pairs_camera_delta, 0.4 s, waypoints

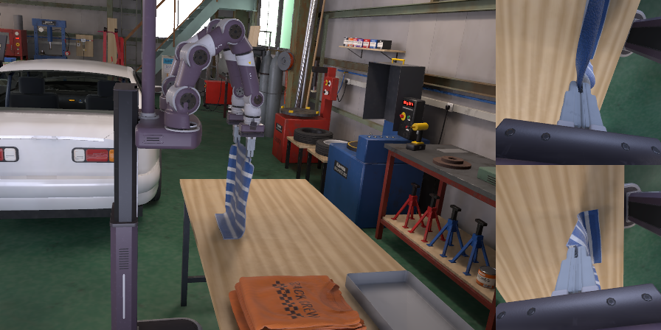R 8 -47 1868, -7 96 27, -97 0 -25, 3. L -51 -115 2092, -7 96 26, -97 0 -25, 4. Base. Camera 1654, 7 -96 -27

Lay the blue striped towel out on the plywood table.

R: position x=+110 y=+102 z=+58 rotation rx=+1.0 ry=+0.8 rz=-3.3 grip=-2 | L: position x=+110 y=+102 z=+58 rotation rx=+1.0 ry=+1.0 rz=-3.3 grip=-2 | base forward=+0 left=+0 turn_left=+0.0
